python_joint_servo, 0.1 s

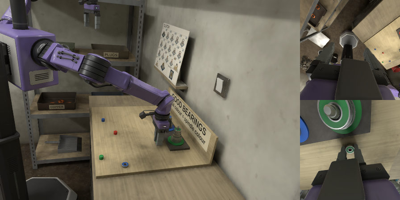R joints 48 101 102 85 -59 -73 38, 328 -658 895, 0 0 -100, -59 -81 0, 27. L joints 150 6 48 69 12 -115 79, 492 50 1316, 0 0 -100, 0 -100 0, 94. Torso joints 818. Base. Camera -412 -1122 1481, 74 54 -40, 62 -78 11
right.servo_j([0.834, 1.762, 1.787, 1.476, -1.023, -1.273, 0.662])
right.gripper.move(0.027)
left.servo_j([2.624, 0.111, 0.834, 1.204, 0.218, -2.006, 1.371])
left.gripper.move(0.094)
torso.move(0.818)
base.move(0.000, 0.000, 0.000)

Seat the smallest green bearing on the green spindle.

right.servo_j([0.876, 1.792, 1.859, 1.481, -0.981, -1.417, 0.707])
right.gripper.move(0.016)
left.servo_j([2.625, 0.112, 0.834, 1.205, 0.217, -2.005, 1.370])
